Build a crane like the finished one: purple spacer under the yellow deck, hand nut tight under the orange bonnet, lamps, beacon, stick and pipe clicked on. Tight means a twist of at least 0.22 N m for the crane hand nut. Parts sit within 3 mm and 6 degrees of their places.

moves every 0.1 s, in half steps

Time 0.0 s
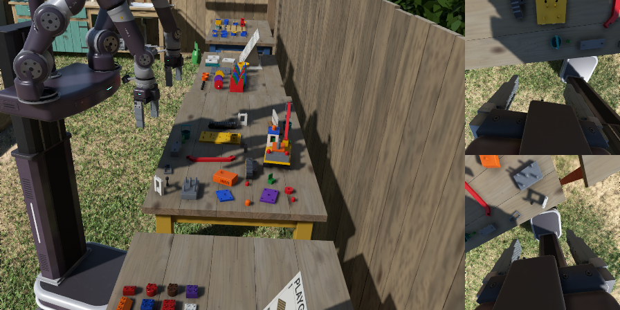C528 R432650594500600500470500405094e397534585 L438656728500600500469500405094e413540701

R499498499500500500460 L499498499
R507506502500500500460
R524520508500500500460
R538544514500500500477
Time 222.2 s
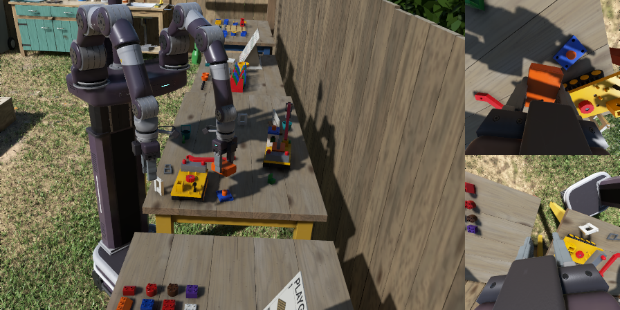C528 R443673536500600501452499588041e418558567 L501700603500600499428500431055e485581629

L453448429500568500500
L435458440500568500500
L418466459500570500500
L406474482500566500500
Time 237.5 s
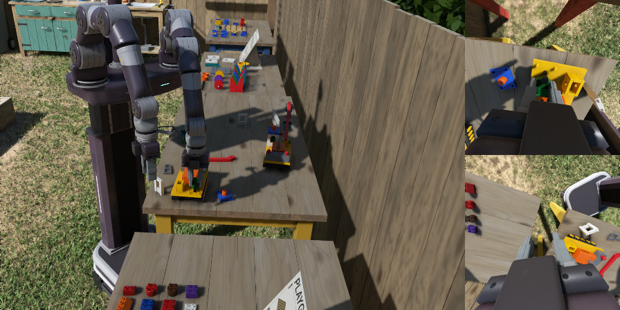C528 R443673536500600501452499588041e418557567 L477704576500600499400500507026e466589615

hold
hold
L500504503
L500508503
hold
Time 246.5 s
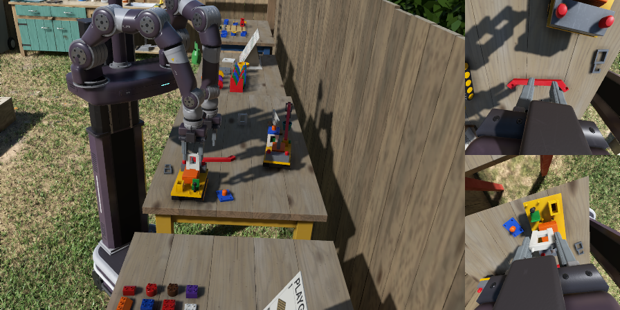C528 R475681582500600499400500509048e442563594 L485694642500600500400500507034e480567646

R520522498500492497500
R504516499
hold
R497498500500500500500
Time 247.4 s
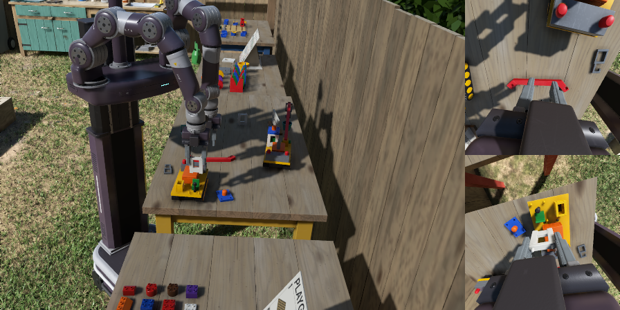C528 R477684582500600500400500507048e443567594 L485694642500600500400500507034e481567646

R499532493
R500536492500498500500
R502530493
R500522494500500500500
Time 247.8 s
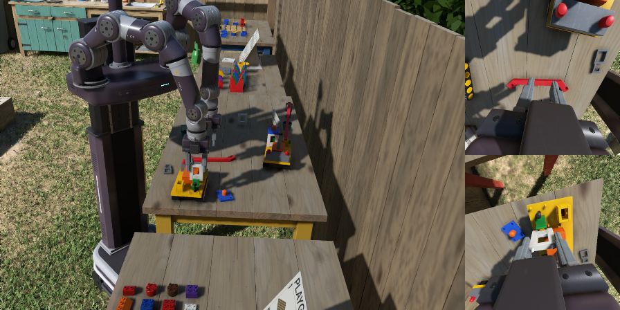C528 R477692580500600500400500506048e445573592 L485694642500600500400500507034e481567646

R496516496
R497508497
hold
hold
hold
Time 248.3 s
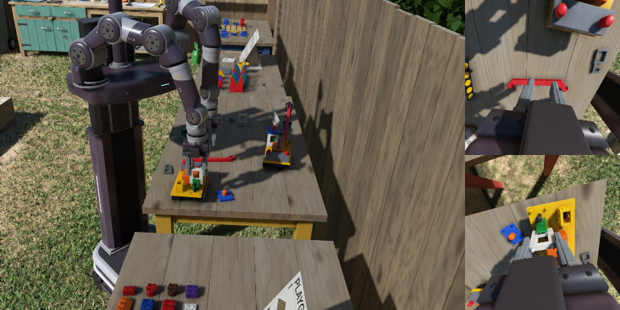C528 R477694580500600500400500506048e446576592 L485694642500600500400500507034e481567646

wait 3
R499504501
R499510501
R499508501
hold
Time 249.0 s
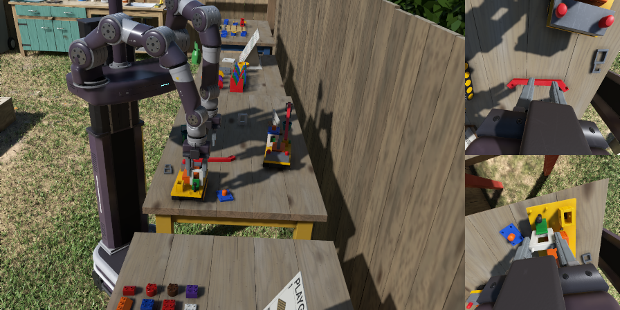C528 R477696580500600500400500506048e446577591 L485694642500600500400500507034e481567646

hold
hold
R497504500
R497508500
hold
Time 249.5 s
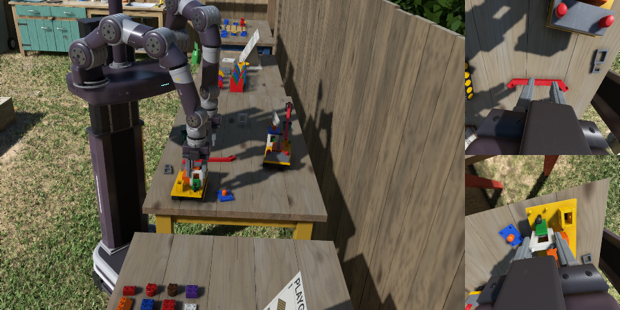C528 R477697580500600500400500506048e446578591 L485694642500600500400500507034e481567646

R499500501499500499510
R499498501499500499508
R497498500500500500500
R497498500
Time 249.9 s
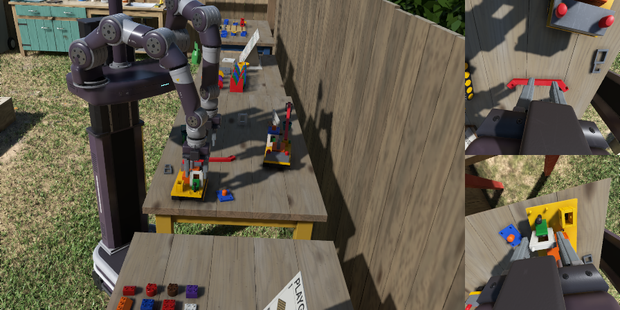C528 R477697580500600499400500506056e446578591 L485694642500600500400500507034e481567646

hold
R499488501
R499476501
R496468501
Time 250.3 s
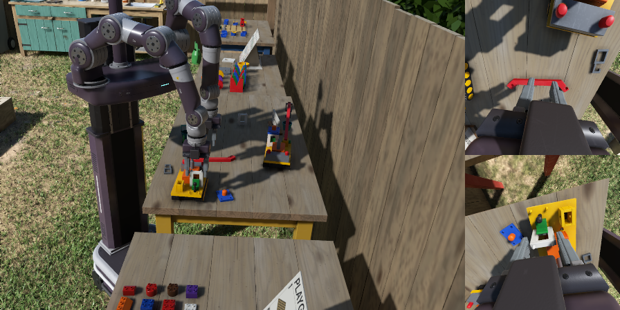C528 R477695580500600499400500506056e446576592 L485694642500600500400500507034e481567646

R496464501
R499466501
R499472501
R499482499
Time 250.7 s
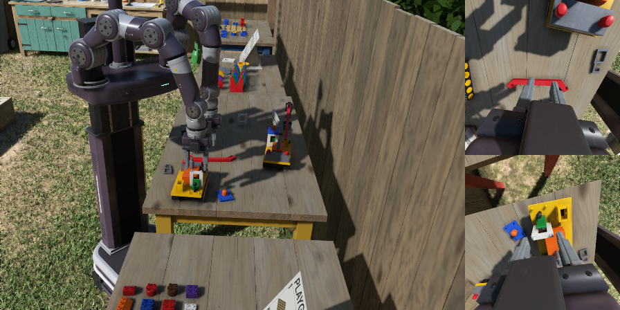C528 R477688580500600499400500506056e444570592 L485694642500600500400500507034e481567646

R497494500
hold
hold
hold
R479492492 L505492523500500500534
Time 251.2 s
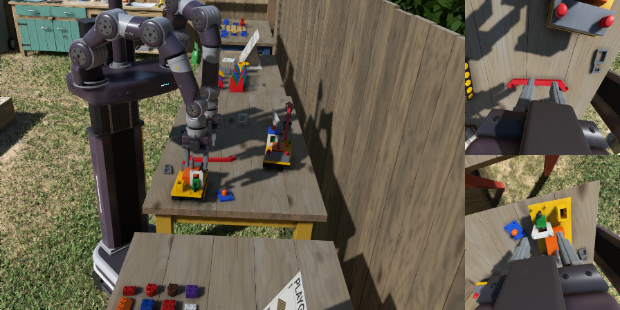C528 R477687580500600500400500506056e444570592 L485694642500600500400500507034e481567646

R457486480 L513486546
R436486470 L519488570
R418492462 L527490587500498500500
R411496458 L531492597
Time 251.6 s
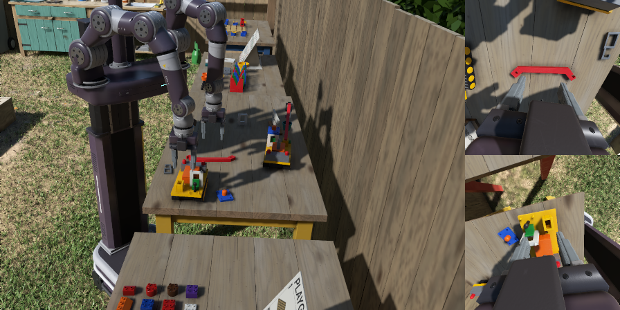C528 R464685574500600500400500506056e438564587 L489692656499600499400499507068e486565659

R408500455 L532494601501498499500
R405502455 L534494603503496497500
R401502453 L535494604
R402504455 L537494603503498500500
